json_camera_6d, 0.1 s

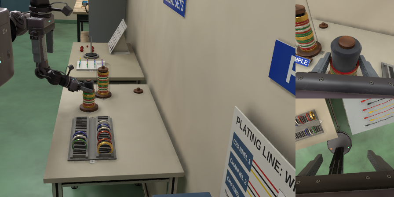R -339 -147 1104, -5 92 39, -6 38 -92, 110. L -350 -59 1996, 82 28 51, 39 38 -84, 68. Base. Camera 858, 5 -92 -39
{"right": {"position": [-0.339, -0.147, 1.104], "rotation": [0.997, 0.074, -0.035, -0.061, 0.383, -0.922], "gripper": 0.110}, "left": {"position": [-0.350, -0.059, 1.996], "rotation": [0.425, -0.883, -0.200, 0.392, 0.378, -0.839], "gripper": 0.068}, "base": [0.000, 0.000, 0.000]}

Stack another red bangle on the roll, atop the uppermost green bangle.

{"right": {"position": [-0.340, -0.147, 1.104], "rotation": [0.997, 0.073, -0.036, -0.061, 0.384, -0.921], "gripper": 0.110}, "left": {"position": [-0.351, -0.058, 1.997], "rotation": [0.426, -0.882, -0.200, 0.393, 0.380, -0.837], "gripper": 0.086}, "base": [0.000, 0.000, 0.000]}
